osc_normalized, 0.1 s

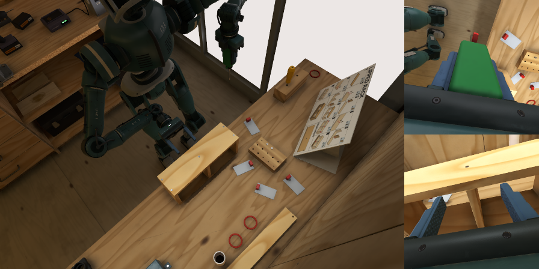R 433 -148 139, 99 -3 -17, -3 -100 0, 81. L 347 209 329, 0 1 -100, 100 1 0, 42. Base. Camera 912 -389 1147, -40 28 -87, 68 73 -8

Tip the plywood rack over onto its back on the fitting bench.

[0.023, 0.008, -0.084, 0.000, 0.000, 0.000, 0.09, 0.000, 0.000, 0.000, 0.000, 0.000, 0.000, 0.43, 0.000, 0.000, 0.000]
